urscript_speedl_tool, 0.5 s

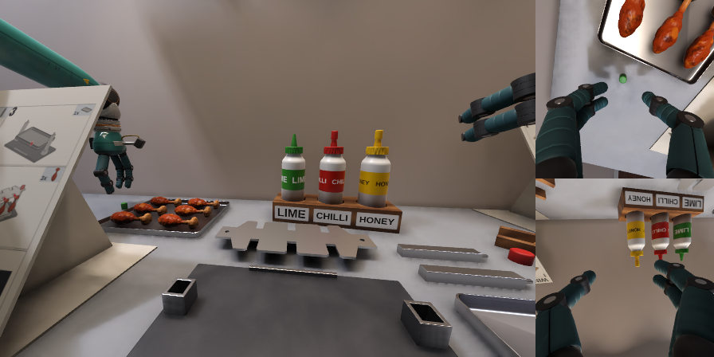R 288 -22 211, -2 32 95, -100 -2 -1, 81, tips 0 -50 145, 12 49 147, -12 49 147. L -427 115 493, 1 100 0, 23 0 -97, 47, tips 0 33 145, 12 -31 147, -12 -32 146. Base. Head 37 11. Camera 188, 0 19 98, 100 0 0

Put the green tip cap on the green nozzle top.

speedl(in_tool([0.000, 0.000, 0.000, 0.00, 0.00, 0.00]), a=5) # right
rq_move(90) # right
set_thumb([0.000, 0.000, 0.000]) # right
set_index([0.000, 0.000, 0.000]) # right
set_middle([0.000, 0.000, 0.000]) # right
speedl(in_tool([-0.018, -0.005, 0.006, 0.00, 0.00, 0.00]), a=5) # left
rq_move(159) # left
set_thumb([0.000, 0.000, 0.000]) # left
set_index([0.000, 0.000, 0.000]) # left
set_middle([0.000, 0.000, 0.000]) # left
set_base([0.000, 0.000, 0.000])
set_head([0.00, 0.00])
